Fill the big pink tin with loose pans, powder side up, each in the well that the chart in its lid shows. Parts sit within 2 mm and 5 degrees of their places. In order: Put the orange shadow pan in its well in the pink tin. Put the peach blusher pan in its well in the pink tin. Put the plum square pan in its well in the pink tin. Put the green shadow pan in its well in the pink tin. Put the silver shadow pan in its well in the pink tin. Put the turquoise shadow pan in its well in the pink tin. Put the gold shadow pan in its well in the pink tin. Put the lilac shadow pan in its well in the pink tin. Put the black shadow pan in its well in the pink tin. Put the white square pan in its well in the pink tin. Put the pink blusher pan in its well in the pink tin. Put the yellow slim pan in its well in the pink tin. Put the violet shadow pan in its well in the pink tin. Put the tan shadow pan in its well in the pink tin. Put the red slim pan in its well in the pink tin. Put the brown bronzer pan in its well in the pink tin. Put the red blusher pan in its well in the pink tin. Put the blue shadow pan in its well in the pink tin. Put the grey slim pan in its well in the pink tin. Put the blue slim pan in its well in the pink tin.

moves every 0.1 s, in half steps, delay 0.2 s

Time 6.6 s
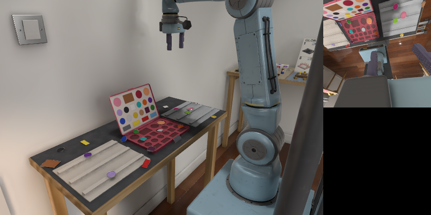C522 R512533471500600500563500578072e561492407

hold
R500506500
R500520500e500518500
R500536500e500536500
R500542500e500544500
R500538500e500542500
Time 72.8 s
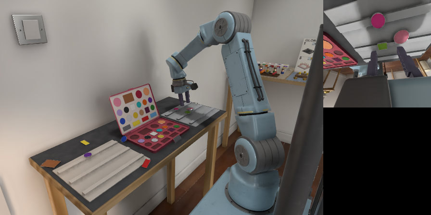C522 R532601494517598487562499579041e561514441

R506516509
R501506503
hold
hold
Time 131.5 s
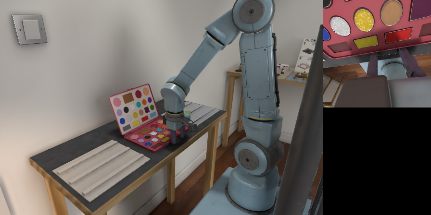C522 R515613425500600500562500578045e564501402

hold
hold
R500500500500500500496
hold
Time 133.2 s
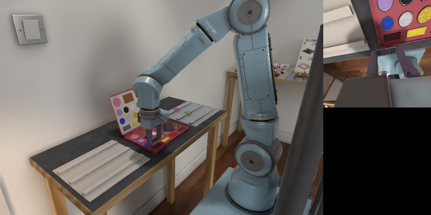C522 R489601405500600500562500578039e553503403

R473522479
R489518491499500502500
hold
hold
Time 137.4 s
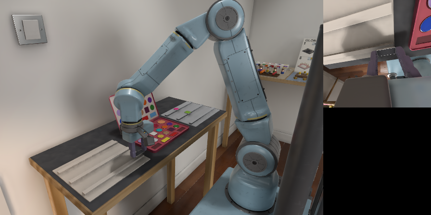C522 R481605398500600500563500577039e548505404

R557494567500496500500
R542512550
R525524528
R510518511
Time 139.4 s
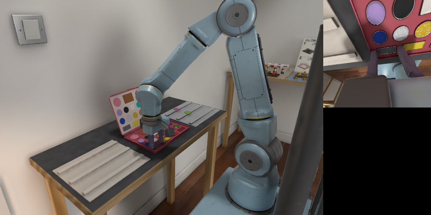C522 R495610414501600499561500580042e553503406

hold
R500496500
R500480500
R498462503499496502500
R494444513499482502500
R490432527498466503500
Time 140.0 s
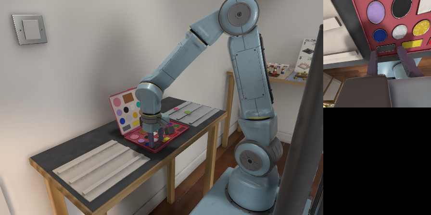C522 R495606414500600499560501580042e556502404

R487428536498452503500
R482426543497442505500
R480430547497438505500
R479432548499438506500
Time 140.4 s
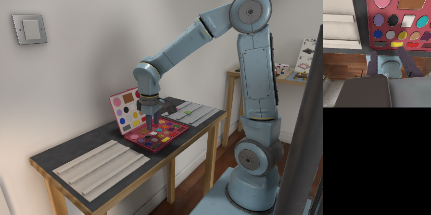C522 R492590421498600497530503595042e562501402

R474436552500438504500
R470442555501438503500
R463450559502438504500e479512548
R458456563503438502500
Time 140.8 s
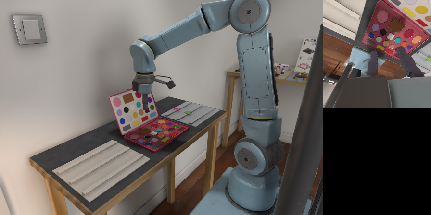C522 R486576432497600495484504599042e560502406

R450462568504438500500
R445468569506436499500
R448476564506442499500
R454484558506450499500
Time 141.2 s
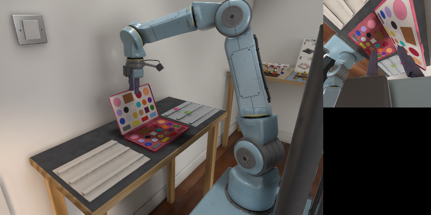C522 R476568447499600497441502581042e553507420

R467500541504466500500
R481516523502480501500
R492514509
R496506502500498500500
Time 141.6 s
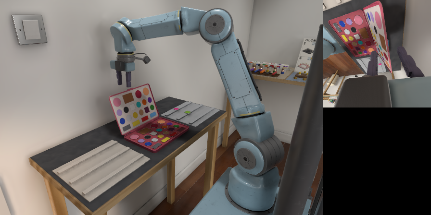C522 R469567456500600499422500562042e546512428

hold
hold
R503520499
R505536496
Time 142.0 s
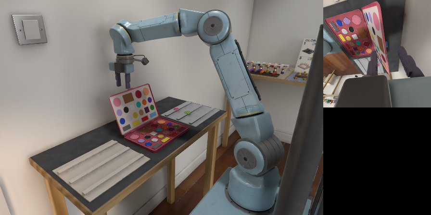C522 R469568456500600499421500562042e545512429

R514530490501500498500
R524516480
R532502475
R535496475
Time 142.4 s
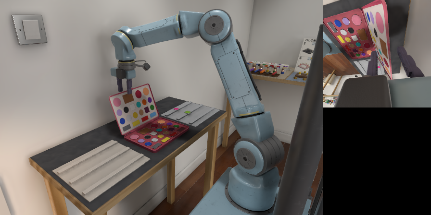C522 R472574454500600500421500561042e547511427

R536492473
R535492470
R534494472
R535496475
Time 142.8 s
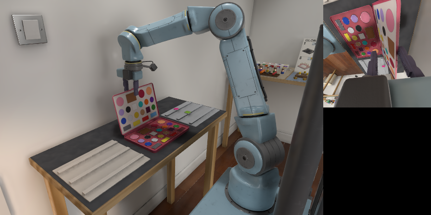C522 R479573448500600500421500562043e554506420

R530498479
R523500482
R516500486
R513500491
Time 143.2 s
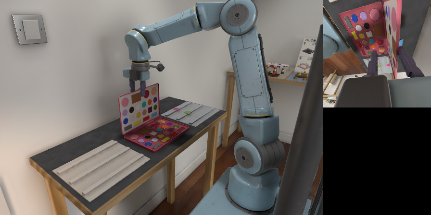C522 R486572443500600500421500562043e559503413

R507500497
hold
hold
R496482502500500500481
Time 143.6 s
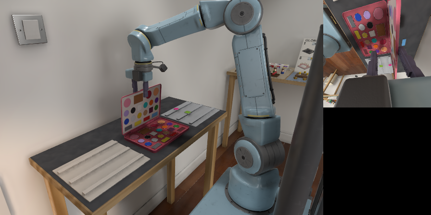C522 R487572442500600500421500562042e560503412

R493464507
R482458529499496502500
R471468550498490503500
R461490573498488503500
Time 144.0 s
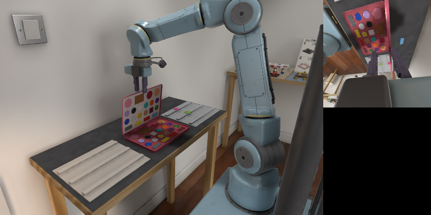C522 R485566444500600500420500561023e560503413

R462512580499490502500
R473544577
R487568565
R499582554500504500500e489524552
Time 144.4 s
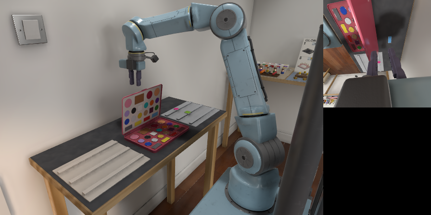C522 R478568460499600499417500555023e552509427

R506592546500506500500e494524548
R511594540501508498500
R511590535503508499500
R509584534503506499500
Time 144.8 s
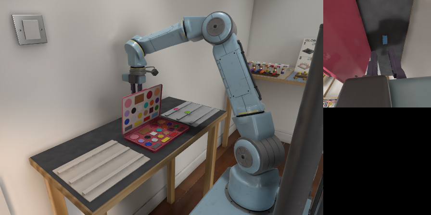C522 R479587471499600499419500558023e550515437

R509576531501506498500
R504560517
R504546509502502501500
R501524503
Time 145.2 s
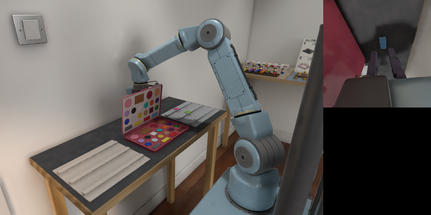C522 R481604477500600499421501562023e547520444

hold
hold
hold
R499510502500504500500
R498522503500508500500
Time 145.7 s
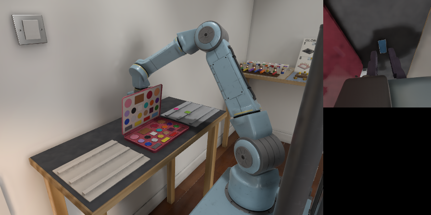C522 R481607477500600500421500562023e547520445

R496526502
R497520501500504500500
R499514502
R499510502500500500492
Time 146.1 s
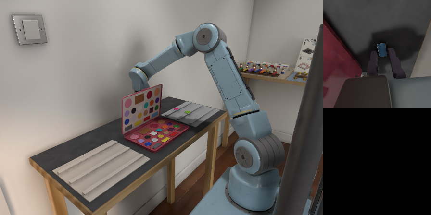C522 R480612478500600500424500565023e545522446

hold
hold
hold
R500496500500500500497
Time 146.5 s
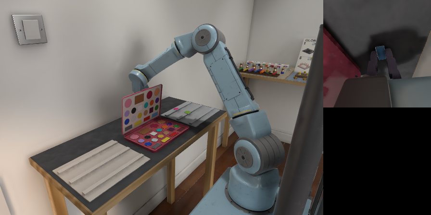C522 R480613478500600500424500565018e544523447

R502480501500500500497
R505462503500504500500
R522450521499516497500
R542446538499532497500
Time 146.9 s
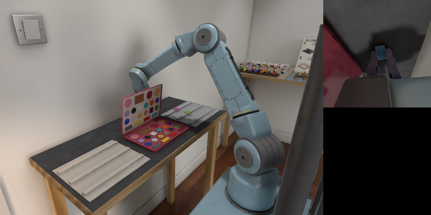C522 R481609478500600500425500566017e546521445

R562458555499544497500
R580470560500552496500
R593484537497548498500
R599490501493536500500
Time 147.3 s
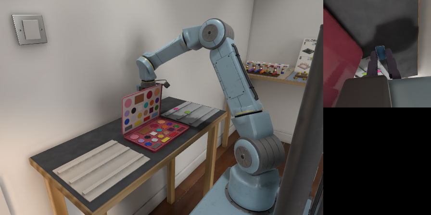C522 R493600489502600499448502586017e552517443

R595500465491518504500
R584508437490500505500
R571508417494484506500
R556506407497474505500
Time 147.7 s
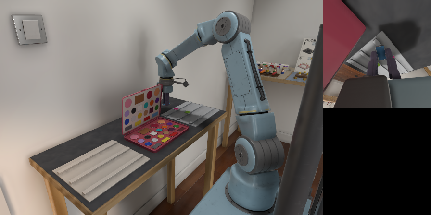C522 R513599483499600493462506592017e564510435

R540500398503462502500
R528498395509452501500
R516498399510448499500
R510506412508454498500
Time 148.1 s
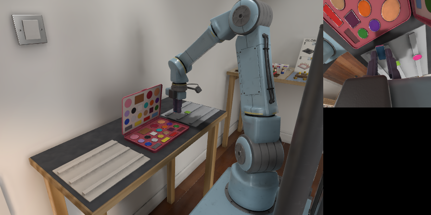C522 R523600461499600495439503579017e570502415

R506520442506470499500
R504532472503484499500
R501524494
hold
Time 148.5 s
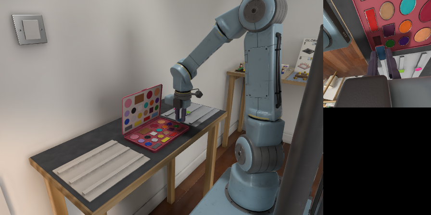C522 R524604448500600500421500562017e570500406

hold
R500500500
R500502500
R501512498502500501500
R504522498503500502500
R504524498
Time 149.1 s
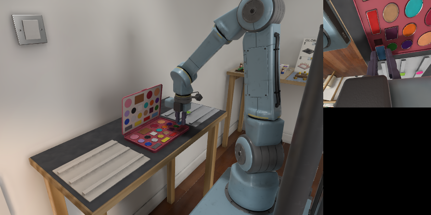C522 R524605448500600500421500562017e570501407

R504522498
R501516498
R500510500502500501503
hold
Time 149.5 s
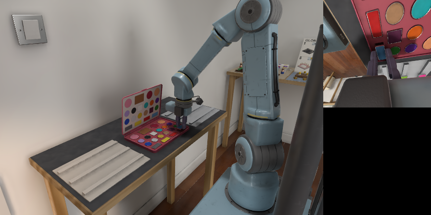C522 R525610447499600501421499562017e569501410

hold
R499504502
R499500502
hold
hold
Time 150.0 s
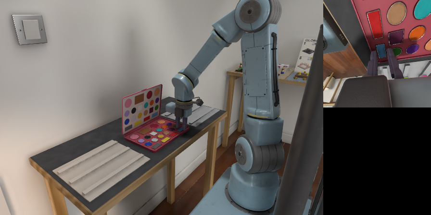C522 R525610447499600502421498561020e569501409

hold
R499480502500500500520
R496456502500502500500
R486432503501504503500
R475418503501508503500
R466408505499512502500
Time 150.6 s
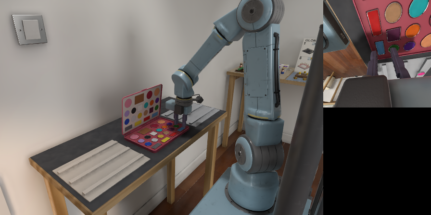C522 R524604448499600502422498562040e570500402

R457404508500514504500
R453406511500512504500
R450404511499510502500
R445414515
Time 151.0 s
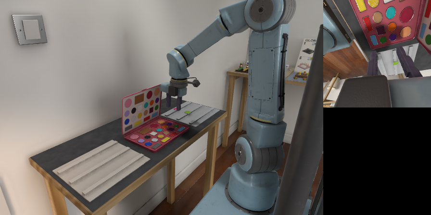C522 R516584449496600502428495569040e571499395

R436422519498500499500
R429440526498488496500e479512582
R427464530497480493500
R446496525497484493500
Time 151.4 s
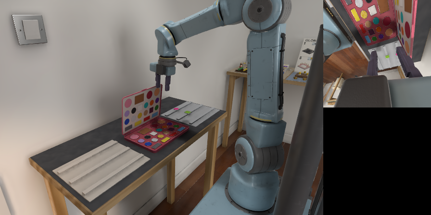C522 R504565453496600502429496570040e568501405

R466516512498488496500
R487516506
hold
hold
